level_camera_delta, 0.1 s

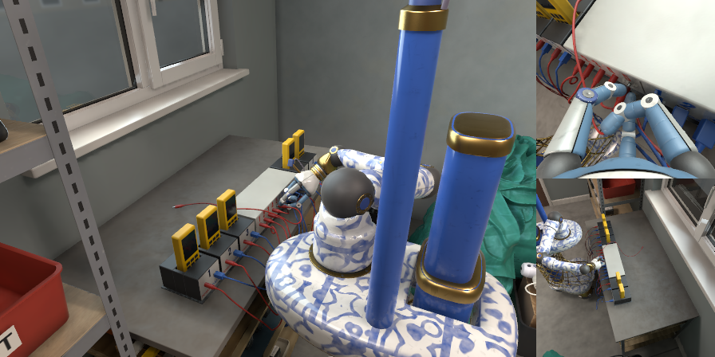R 25 686 1109, -78 58 -25, 24 64 73, 11, tips 0 -7 143, -18 -10 95, -5 11 146. Base. Camera 1501, -2 47 88, 100 4 0

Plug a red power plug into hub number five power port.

R497501501500499501489t500511493i500500500m507482492 B500500500
